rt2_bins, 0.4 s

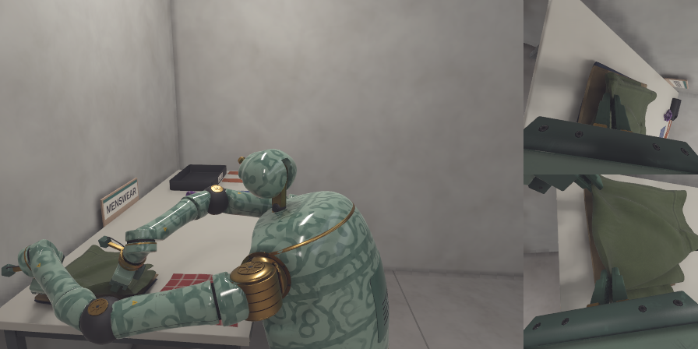R 619 145 851, 59 -12 -80, 28 -89 35, 7. L 797 199 853, 49 -52 -70, 21 -71 67, 5. Base. Camera -126 920 1436, 35 -90 -25, -93 -36 0

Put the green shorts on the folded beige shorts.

0 126 133 124 128 128 128 239 127 134 124 122 128 126 255 128 128 128
